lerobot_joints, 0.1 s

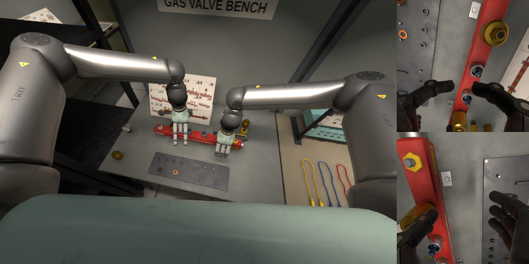R joints 87 28 -107 109 -73 -8 1, 443 -107 126, -1 1 -100, -98 18 1, 76, tips 0 -46 145, 23 46 147, 0 47 147, -23 47 146. L joints 98 23 -112 99 -70 4 -15, 514 95 180, 0 0 -100, 100 0 0, 22, tips 0 21 129, 23 -103 129, 0 -19 131, -23 -99 132. Torso joints 893. Base. Head 2 57. Camera 124 -2 746, 54 3 -84, 4 -100 0
{"right_j1.pos": 87.1, "right_j2.pos": 27.7, "right_j3.pos": -107.3, "right_j4.pos": 109.3, "right_j5.pos": -72.6, "right_j6.pos": -8.2, "right_j7.pos": 0.8, "right_grip.pos": 60, "right_thumb_x.pos": 0.0, "right_thumb_y.pos": -46.3, "right_thumb_z.pos": 145.0, "right_index_x.pos": 23.0, "right_index_y.pos": 46.3, "right_index_z.pos": 147.0, "right_middle_x.pos": 0.0, "right_middle_y.pos": 47.3, "right_middle_z.pos": 146.7, "right_ring_x.pos": -23.0, "right_ring_y.pos": 47.0, "right_ring_z.pos": 146.4, "left_j1.pos": 97.8, "left_j2.pos": 23.0, "left_j3.pos": -111.5, "left_j4.pos": 98.8, "left_j5.pos": -70.3, "left_j6.pos": 4.2, "left_j7.pos": -14.9, "left_grip.pos": 17, "left_thumb_x.pos": 0.0, "left_thumb_y.pos": 20.8, "left_thumb_z.pos": 128.6, "left_index_x.pos": 23.0, "left_index_y.pos": -102.8, "left_index_z.pos": 128.8, "left_middle_x.pos": 0.0, "left_middle_y.pos": -18.8, "left_middle_z.pos": 131.1, "left_ring_x.pos": -23.0, "left_ring_y.pos": -99.5, "left_ring_z.pos": 132.0, "t1.pos": 893.3, "forward.pos": 0.0, "left.pos": 0.0, "turn_left.pos": 0.0, "pan.pos": 2.5, "tilt.pos": 57.0}

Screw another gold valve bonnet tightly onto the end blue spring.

{"right_j1.pos": 86.8, "right_j2.pos": 23.4, "right_j3.pos": -106.5, "right_j4.pos": 104.0, "right_j5.pos": -72.5, "right_j6.pos": -6.7, "right_j7.pos": -1.0, "right_grip.pos": 60, "right_thumb_x.pos": 0.0, "right_thumb_y.pos": -46.6, "right_thumb_z.pos": 145.4, "right_index_x.pos": 23.0, "right_index_y.pos": 46.7, "right_index_z.pos": 147.0, "right_middle_x.pos": 0.0, "right_middle_y.pos": 47.0, "right_middle_z.pos": 146.7, "right_ring_x.pos": -23.0, "right_ring_y.pos": 47.1, "right_ring_z.pos": 146.4, "left_j1.pos": 97.8, "left_j2.pos": 22.9, "left_j3.pos": -111.6, "left_j4.pos": 98.3, "left_j5.pos": -70.2, "left_j6.pos": 4.4, "left_j7.pos": -15.2, "left_grip.pos": 18, "left_thumb_x.pos": 0.0, "left_thumb_y.pos": 21.2, "left_thumb_z.pos": 128.6, "left_index_x.pos": 23.0, "left_index_y.pos": -103.5, "left_index_z.pos": 129.1, "left_middle_x.pos": 0.0, "left_middle_y.pos": -19.0, "left_middle_z.pos": 131.1, "left_ring_x.pos": -23.0, "left_ring_y.pos": -103.4, "left_ring_z.pos": 128.0, "t1.pos": 893.1, "forward.pos": -0.2, "left.pos": 0.2, "turn_left.pos": 0.1, "pan.pos": 2.5, "tilt.pos": 57.0}
